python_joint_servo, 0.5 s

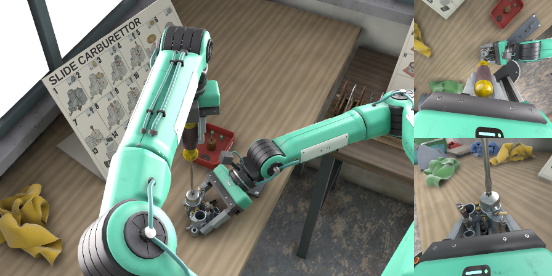R joints 57 51 -73 117 -104 29 -10, 558 -61 20, 34 81 -47, 92 -39 0, 75. L joints 123 2 -104 71 126 -95 19, 574 -67 282, -6 7 -100, -72 -69 0, 31. Torso joints 503. Base. Camera 139 433 1053, 40 -51 -76, -79 -61 -1
right.servo_j([0.990, 0.891, -1.269, 2.037, -1.809, 0.508, -0.173])
right.gripper.move(0.075)
left.servo_j([2.147, 0.041, -1.813, 1.240, 2.203, -1.663, 0.324])
left.gripper.move(0.031)
torso.move(0.503)
base.move(0.000, 0.000, 0.000)

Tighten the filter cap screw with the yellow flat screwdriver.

right.servo_j([0.991, 0.890, -1.269, 2.038, -1.823, 0.510, -0.168])
right.gripper.move(0.065)
left.servo_j([2.085, 0.059, -1.692, 1.290, 2.027, -1.710, -0.658])
left.gripper.move(0.000)
